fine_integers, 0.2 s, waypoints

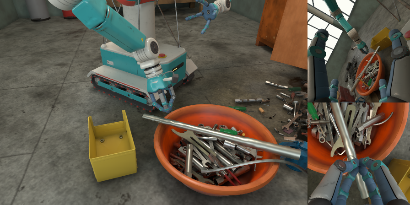R 417 -368 203, 42 -4 -91, -72 -63 -30, 0, tips 0 -7 123, 8 0 124, 0 6 121, -7 0 121. L 299 90 413, -8 -99 -7, -96 10 -25, 126, tips 0 73 123, 73 0 123, 0 -73 123, -73 0 123. Camera 758 -880 646, -51 65 -56, 80 60 -3
41681,-36755,20261,-26380,12802,-6090,0,0,-681,12339,773,0,12366,0,594,12113,-656,0,12106,29884,9036,41253,10547,-14802,12955,12610,0,7274,12311,7281,0,12307,0,-7282,12307,-7281,0,12307

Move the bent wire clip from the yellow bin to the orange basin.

49421,-29857,19789,-26646,11927,-6112,38,0,-242,12138,88,0,12067,0,-1052,10940,1036,0,10936,29870,9038,41260,10538,-14810,12963,12610,0,7274,12311,7282,0,12307,0,-7282,12307,-7282,0,12307
